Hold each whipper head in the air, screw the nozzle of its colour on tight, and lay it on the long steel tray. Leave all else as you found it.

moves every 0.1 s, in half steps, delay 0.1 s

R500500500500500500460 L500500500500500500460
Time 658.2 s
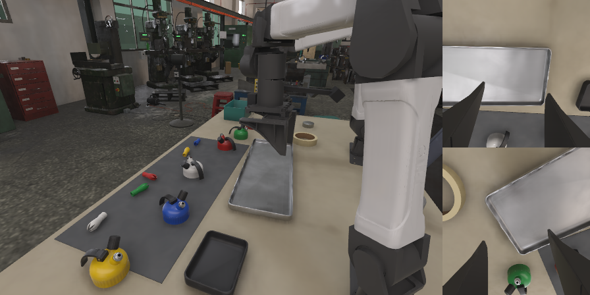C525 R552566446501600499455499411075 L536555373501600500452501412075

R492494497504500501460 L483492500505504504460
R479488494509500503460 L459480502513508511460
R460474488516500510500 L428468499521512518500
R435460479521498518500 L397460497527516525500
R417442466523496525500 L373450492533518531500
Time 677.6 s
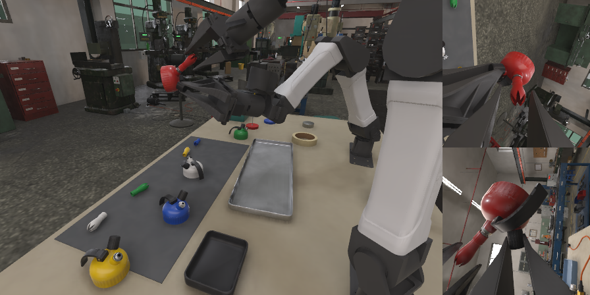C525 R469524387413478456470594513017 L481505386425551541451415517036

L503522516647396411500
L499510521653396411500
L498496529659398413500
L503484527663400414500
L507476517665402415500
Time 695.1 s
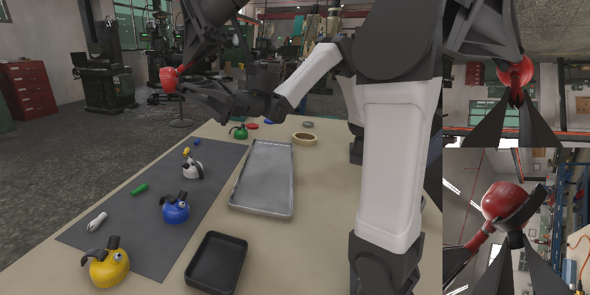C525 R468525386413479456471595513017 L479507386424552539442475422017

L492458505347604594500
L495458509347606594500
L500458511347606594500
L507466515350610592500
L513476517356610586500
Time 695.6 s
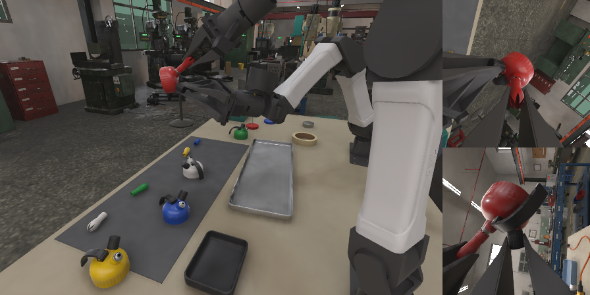C525 R468525387412479457471595513017 L479506386425552540447416509017

L513478517388590568500
L512480519423564549500
hold
hold
L513506500521488489519
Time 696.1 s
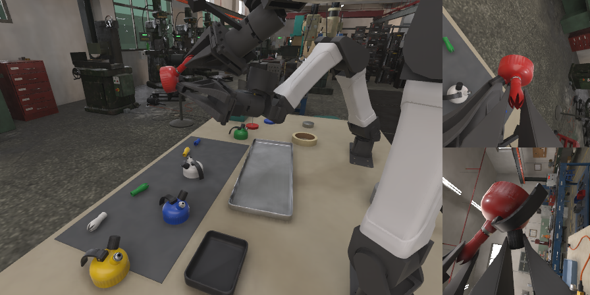C525 R468524387413479457470595513017 L480506386425552540493433574017

L516526486560454462500
L514534486598424440500
L510534491623406423500
L504528501638396418500
L505526508648390415500
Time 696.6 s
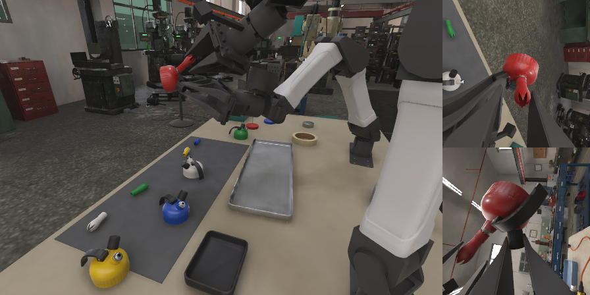C525 R468524387412478457470594513017 L480507386425553540471420552036

L509526512651390412500
L508520513653390411500
L507512517656390410500
L505504521658392410500
L504488518661396413500
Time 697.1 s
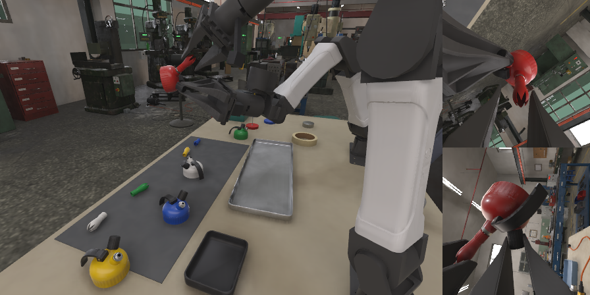C525 R468524387412478457470594513017 L479507387425551541434438457036

L503476516664400417500
L503472514666400417500
L504466508668400416500
L506464500672398418500
L503462497666400422500
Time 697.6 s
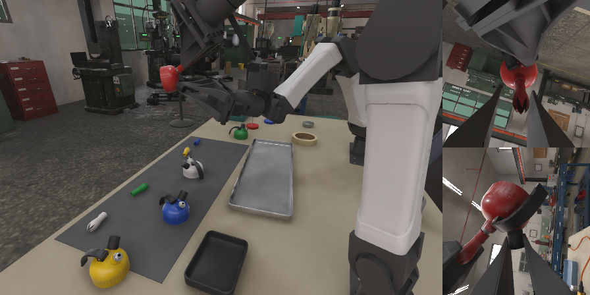C525 R468524387413478457470594513017 L478507387424551540467523408036

L502466501635420438500
L500468506598444459500
hold
hold
L504508495482512508478
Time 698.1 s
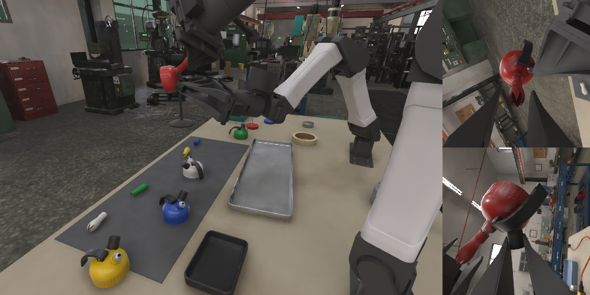C525 R468524387413478457470594513017 L479505386424550540520578440036

L511534483432538524500
L510538478388564545500
L502530477359584560500
L493514485343596569500
L489506490337602575500
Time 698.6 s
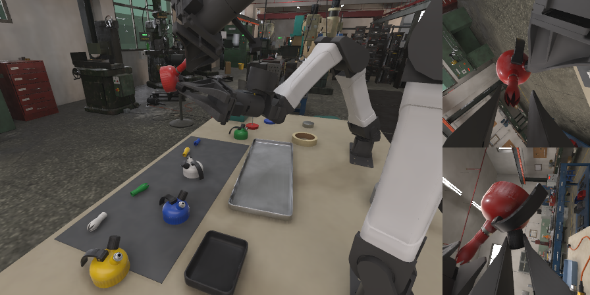C525 R468524387413478457470594513017 L479507386424551539501562422036

L487502489333604580500
L484494490332606584500
L486480493337606588500
L488464493340604591500
L490460498343604594500
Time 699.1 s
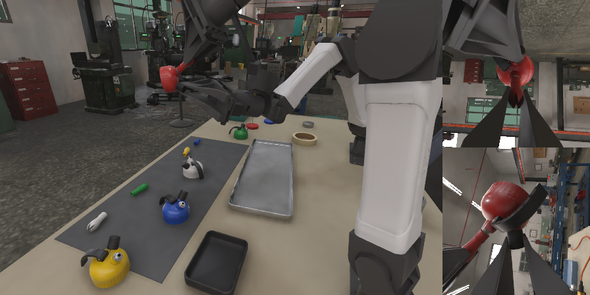C525 R468524387413478457470595513017 L479507386424551540443477421017

L492460504343604594500
L495462509343604594500
L500460513345606593500
L507468515348608592500
L515478518354608586500
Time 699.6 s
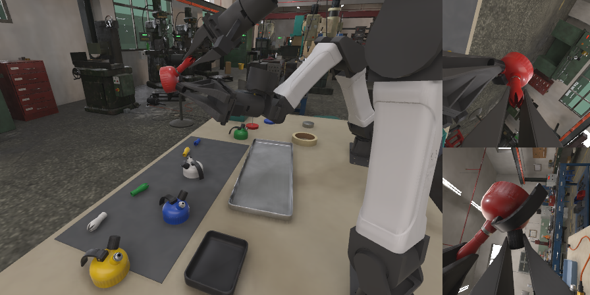C525 R468525387412479457470595513017 L479506386424552540447416508017

L516482521386588567500
L516482521421564548500
hold
hold
R502492490 L514510509519492488519
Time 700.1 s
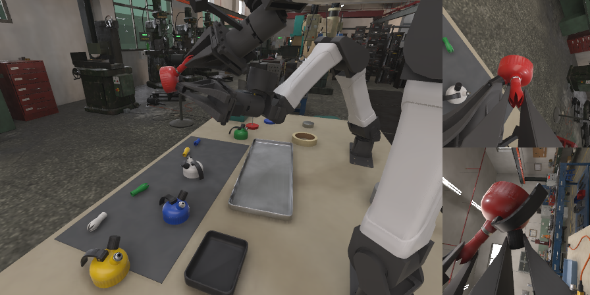C525 R468524387413479457470595513017 L480506386424551540492432573017

L515532501546468466500
L515536499554462462500
L511532500544468467500
hold
hold
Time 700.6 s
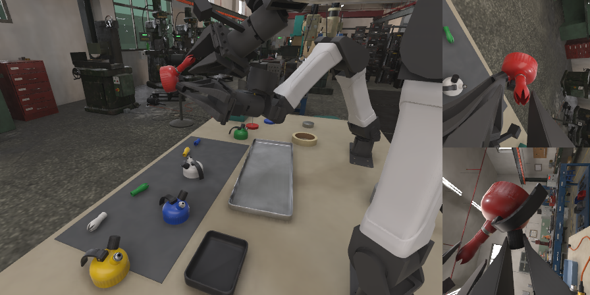C525 R468524387412478457470595513017 L481508386425552540480424562036

hold
L506512506
L506510506
L503506503499502497500
L499500502498502499500
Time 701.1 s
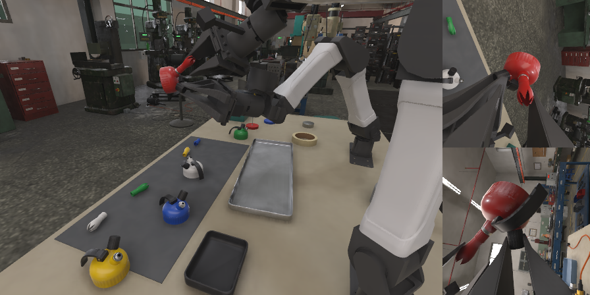C525 R468525386413479456471595513017 L481509385425553539474421555036

L499500502497502501500
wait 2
L499490502498504499500
L499482502505502493500
L505490498532480475500
L510502495565456455500
L511516498595430438500
L511532500614414424500
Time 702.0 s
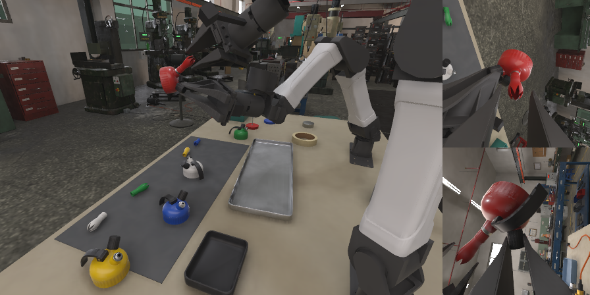C525 R468525386413479456471595513017 L481505385425552542465416542036

L506536506625404418500
L505530510634400417500
L503522514639398414500
L503512516645398416500
L502498518651400416500
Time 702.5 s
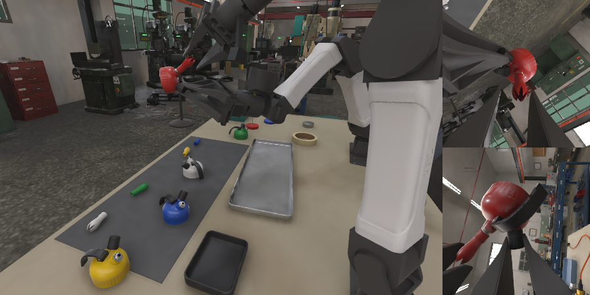C525 R468525386413479456471595513017 L480506386426552541433437461036

L502484518655402418500
L500478519657402418500
L500470519660404422500
L499462515662402422500
L500462511662402422500
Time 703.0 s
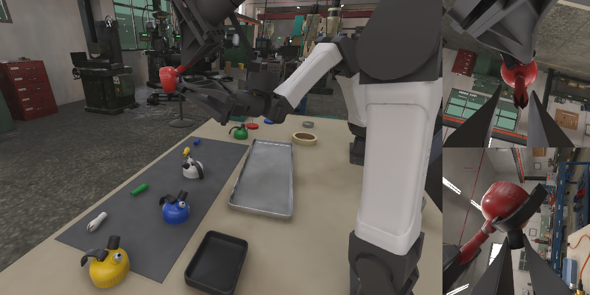C525 R468525386413479456471595513017 L478507387425552541462516409036

L497458508662402422500
L495458509661402424500
L498466506659400424500
L501474503652404427500
L500474500623422442500
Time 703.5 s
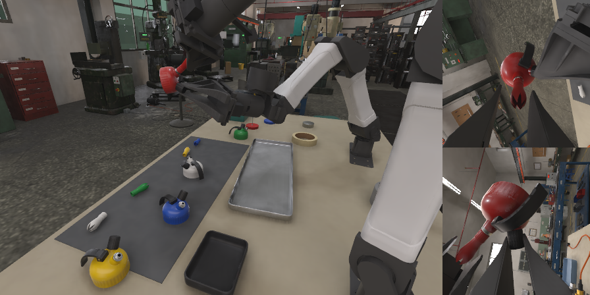C525 R468525386413479456471595513017 L479506386424551540527581447036

hold
hold
hold
L506502496481512512478
L517530489433540527500
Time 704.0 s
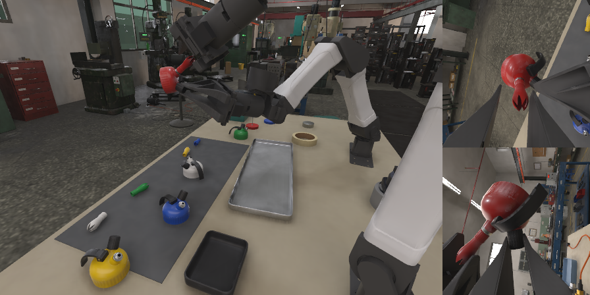C525 R468525386413479456471595513017 L478505386424551541553584492036

L514538484390568545500
L505528481365586562500
L500524483346600568500
L498520482341606570500
L493514483338606573500
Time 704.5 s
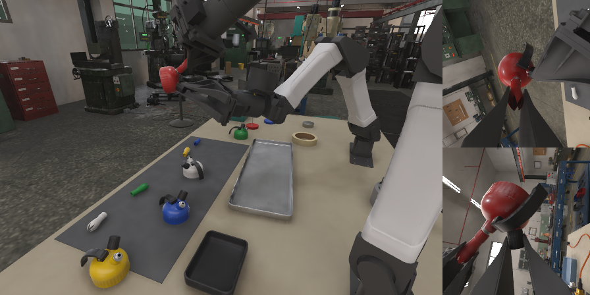C525 R469525386413479455470594513017 L479507386424553539520575437017

L493506483339606576500
L490500486341606576500
L489494490344604578500
L485494499346604578500
L483492507349604582500
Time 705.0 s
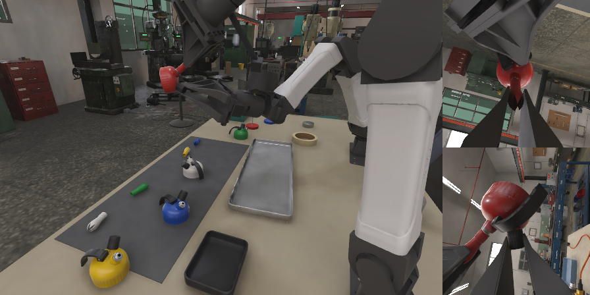C525 R468525386413479456470595513017 L479508386425553539455501411017

L487474508352602585500
L493456508355602588500
L498458510355604588500
L503464510359602583500
L505466508391582567500
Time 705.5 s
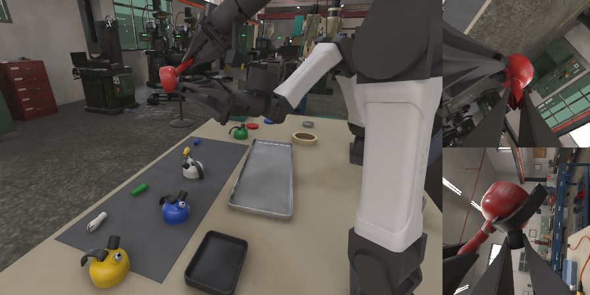C525 R468525387412479457470595514017 L479507386424552539437426476017

L504468508425558549500
hold
hold
L511498510521492489519
L519520513556464463500
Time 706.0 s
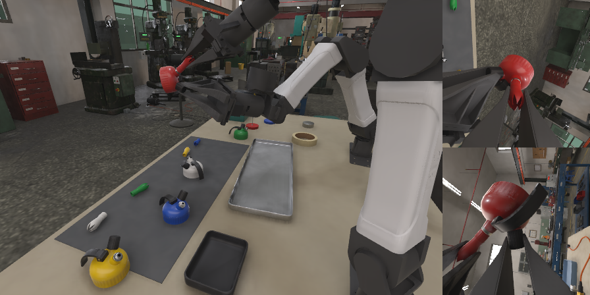C525 R468525387412479457470595514017 L479506386424553538454415526017

L517524512591438443500
L510522512616420431500
L502522511627410425500
L496520505627408425500
L497516503603424437500
